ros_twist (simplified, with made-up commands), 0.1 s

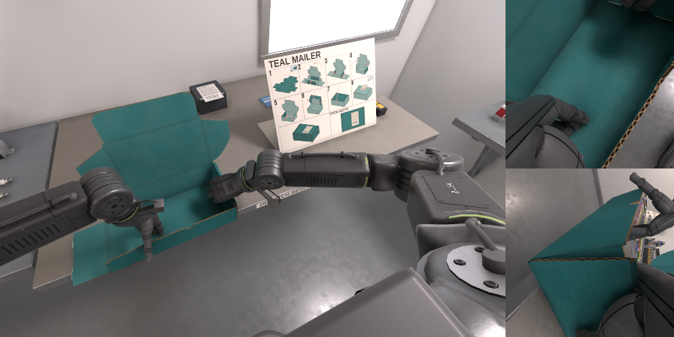R 499 -112 27, 58 -2 -81, -2 100 -4, 14, tips 10 27 103, 18 54 104, 3 53 103, -10 52 101, -23 52 92. L 422 86 40, -51 8 -86, -83 20 51, 81, tips 13 11 103, 18 -89 104, 3 -91 105, -10 -90 102, -23 -87 86. Base. Camera 114 -32 571, 60 -27 -75, -41 -91 0

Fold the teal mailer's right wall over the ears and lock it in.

right_twist: {linear: {x: 0.000, y: -0.001, z: 0.027}, angular: {x: -0.04, y: -0.01, z: 0.02}}
right_gripper: {position: 0.000}
right_thumb: {thumb_x: -0.009, thumb_y: -0.012, thumb_z: 0.010}
right_index: {index_x: 0.000, index_y: 0.000, index_z: 0.000}
right_middle: {middle_x: 0.000, middle_y: 0.000, middle_z: 0.000}
right_ring: {ring_x: 0.000, ring_y: 0.000, ring_z: 0.000}
right_little: {little_x: 0.000, little_y: 0.000, little_z: 0.000}
left_twist: {linear: {x: 0.000, y: 0.000, z: 0.000}, angular: {x: 0.00, y: 0.00, z: 0.00}}
left_gripper: {position: 0.081}
left_thumb: {thumb_x: 0.000, thumb_y: 0.000, thumb_z: 0.000}
left_index: {index_x: 0.000, index_y: 0.000, index_z: 0.000}
left_middle: {middle_x: 0.000, middle_y: 0.000, middle_z: 0.000}
left_ring: {ring_x: 0.000, ring_y: 0.000, ring_z: 0.000}
left_little: {little_x: 0.000, little_y: 0.000, little_z: 0.000}
cmd_vel: {linear: {x: 0.000, y: 0.000}, angular: {z: 0.00}}
